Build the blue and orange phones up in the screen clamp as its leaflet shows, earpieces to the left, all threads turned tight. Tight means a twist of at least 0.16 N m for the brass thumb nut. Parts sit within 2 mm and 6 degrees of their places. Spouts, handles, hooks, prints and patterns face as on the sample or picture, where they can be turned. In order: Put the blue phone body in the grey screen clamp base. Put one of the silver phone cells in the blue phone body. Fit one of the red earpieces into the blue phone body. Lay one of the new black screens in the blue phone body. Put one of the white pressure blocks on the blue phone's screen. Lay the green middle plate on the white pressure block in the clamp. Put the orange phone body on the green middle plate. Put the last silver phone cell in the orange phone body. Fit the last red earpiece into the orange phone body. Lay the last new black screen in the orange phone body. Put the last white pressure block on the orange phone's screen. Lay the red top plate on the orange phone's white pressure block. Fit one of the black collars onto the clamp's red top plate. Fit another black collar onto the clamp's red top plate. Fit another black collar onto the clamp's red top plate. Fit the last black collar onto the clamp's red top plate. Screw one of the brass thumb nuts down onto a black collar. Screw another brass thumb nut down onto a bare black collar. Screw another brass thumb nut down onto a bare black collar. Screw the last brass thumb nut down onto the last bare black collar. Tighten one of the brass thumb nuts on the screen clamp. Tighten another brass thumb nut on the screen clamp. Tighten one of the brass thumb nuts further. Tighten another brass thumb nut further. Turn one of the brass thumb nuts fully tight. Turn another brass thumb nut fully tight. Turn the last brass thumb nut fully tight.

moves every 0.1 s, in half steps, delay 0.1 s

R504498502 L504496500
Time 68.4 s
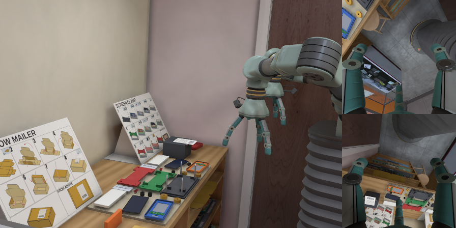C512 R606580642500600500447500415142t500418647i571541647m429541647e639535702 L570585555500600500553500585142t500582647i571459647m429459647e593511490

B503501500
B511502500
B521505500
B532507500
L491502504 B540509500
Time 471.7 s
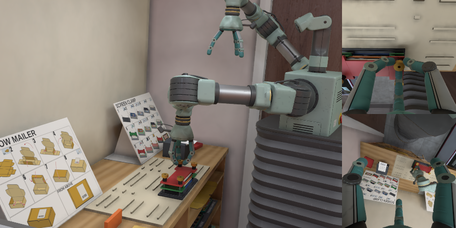C512 R562517658500600500447500415142t500418647i571541647m429541647e609487701 L517624619500600500481500598021t500519647i516491647m484490647e515544551

Lt500478488i474515481m527516481
Li476515483m525515483
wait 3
L504494502500502500500
L504494502500516500500
L504494500500532500500
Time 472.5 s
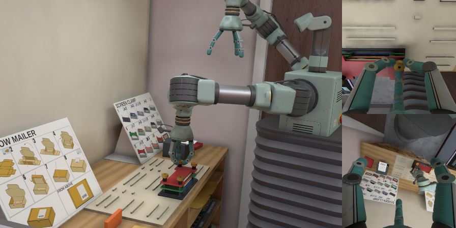C512 R562517658500600500447500415142t500418647i571541647m429541647e609487701 L517624619500600500481500598017t500517645i513491645m486491645e515544551

L506494501500556500500
L506494501500574500500
L507494499500586500500
L507494499499586502500t500483491i481513487m520513487e501476512
L504496500499574502500t500494497i494506496m508504496
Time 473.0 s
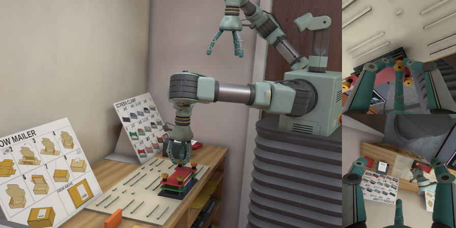C512 R561518658501600500447500415142t500418647i571541647m429541647e609487701 L516624619500600500531500595018t500517646i513490645m485493646e515542552

L504496500498556499500t500501500i502501500m501497500
L505494498498534499500t500502500i503501500m501497500
L503496499t500503500i504501500m499496500
Lt500504500i503500500m498496500
hold
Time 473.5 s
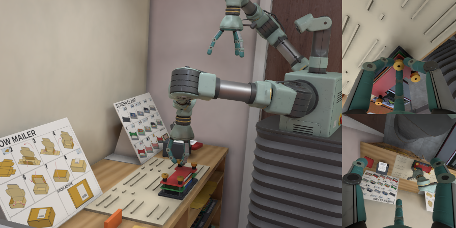C512 R562517658500600500447500415142t500418647i571541647m429541647e610487700 L517624619499600500560500580024t500521646i517489646m483491646e515539553

L502498501i503499500m498498500
Lt500501500i503499500m498499500
Lt500501500i503499500m498499500
Lt500502501
Lm498500501
L503498499500496500500
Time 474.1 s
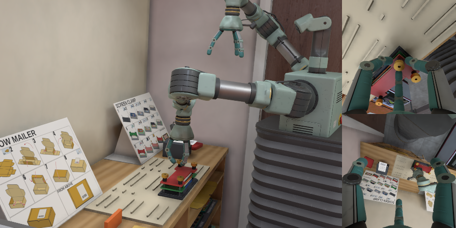C512 R562517658500600500447500415142t500418647i571541647m429541647e610488700 L517624619500600500560500580032t500524646i521488646m480488646e515539553

L502498501500474500500
L504498502500448500500
L504496500500432500500
L504496500500432500500t500495500i498502501m505502500
L504496500502452501500i497502501m505503500
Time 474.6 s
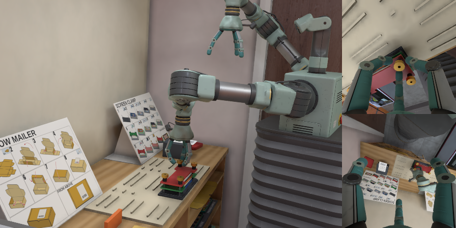C512 R562517658500600500447500415142t500418647i571541647m429541647e610488700 L517624619500600500533500595033t500525647i521488646m478488647e515540553

Lt500495500i496502501m506503500
Lt500495500i495503500m506503500
Lt500495500i495503500m505503500
Lt500499499i494503499m502501499
Lt500493497i491506495m510506495
Lt500481490i477514484m524514484
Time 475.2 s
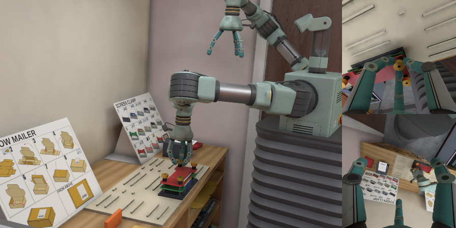C512 R562517658500600500447500415142t500418647i571541647m429541647e610488700 L517624619500600500518500598021t500519647i516490648m484491648e515542552

Lt500471482i466520472m535520471
Lt500469480i465521469m536521468
Li466521470
hold
Li468523471
hold
L502494501500502500500
L504494500500512500500
